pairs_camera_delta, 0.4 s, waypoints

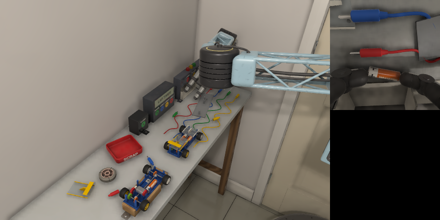R 198 -124 1416, -26 69 68, -62 42 -66, 45, tips 0 -37 161, 30 117 164, 0 32 161, -30 120 161. Camera 730, 1 -81 -58

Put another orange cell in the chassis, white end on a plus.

position x=+10 y=-12 z=-17 rotation rx=+0.1 ry=+0.0 rz=+0.0 grip=-15 thumb thumb_x=+0 thumb_y=+8 thumb_z=-5 index index_x=+0 index_y=-12 index_z=+9 middle middle_x=+0 middle_y=-10 middle_z=-4 ring ring_x=+0 ring_y=-13 ring_z=+9
